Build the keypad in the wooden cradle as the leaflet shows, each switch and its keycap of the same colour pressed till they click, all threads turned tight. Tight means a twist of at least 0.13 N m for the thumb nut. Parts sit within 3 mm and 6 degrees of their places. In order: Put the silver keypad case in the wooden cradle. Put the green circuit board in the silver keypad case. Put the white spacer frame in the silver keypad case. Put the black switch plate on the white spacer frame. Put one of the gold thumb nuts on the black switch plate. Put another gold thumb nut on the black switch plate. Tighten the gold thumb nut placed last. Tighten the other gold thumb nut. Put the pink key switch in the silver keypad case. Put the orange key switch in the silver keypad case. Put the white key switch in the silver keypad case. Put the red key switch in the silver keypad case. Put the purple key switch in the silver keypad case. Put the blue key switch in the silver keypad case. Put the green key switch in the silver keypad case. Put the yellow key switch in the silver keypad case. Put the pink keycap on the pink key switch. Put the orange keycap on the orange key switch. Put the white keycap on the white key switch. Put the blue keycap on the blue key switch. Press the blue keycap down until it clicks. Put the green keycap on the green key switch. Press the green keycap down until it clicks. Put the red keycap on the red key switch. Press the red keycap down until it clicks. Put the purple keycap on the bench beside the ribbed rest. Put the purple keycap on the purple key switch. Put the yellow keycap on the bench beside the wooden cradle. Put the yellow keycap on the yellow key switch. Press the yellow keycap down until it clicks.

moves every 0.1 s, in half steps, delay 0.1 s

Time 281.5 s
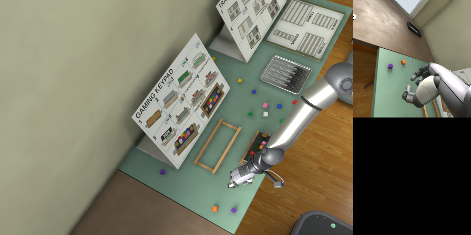C558 R523808369500600501403501476006t515526591i515553591m506537562r492534555e591713405

R476506441500456502500e474554524
R479516448500458500500e473578550
R483524458500462500500
R489536470500472500500
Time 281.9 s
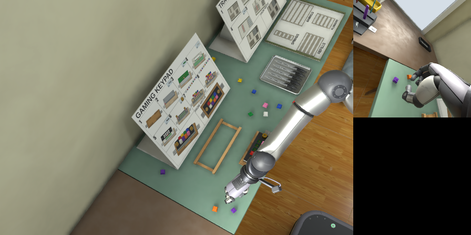C558 R518810358500600500414500449006t515526591i515553591m506537562r492534555e585724408

R494544479500484500500
R496542487500492500500
R499532494
R500518498
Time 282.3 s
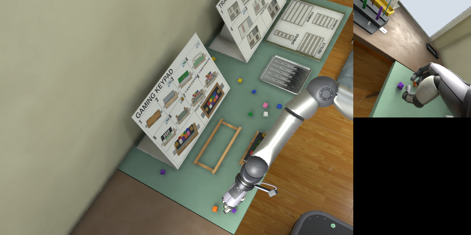C558 R517816354501600500420501440006t515526591i515553591m506537562r492534555e582731409

hold
hold
hold
hold
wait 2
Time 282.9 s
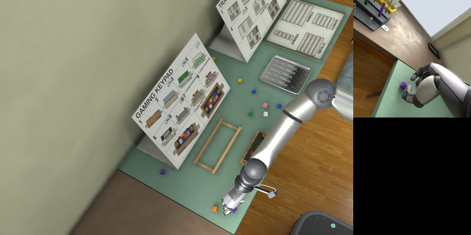C558 R517819354500600500420500440006t515526591i515553591m506537562r492534555e581732408

R500506498
R501514496
R503520496
R502518498
R500514498
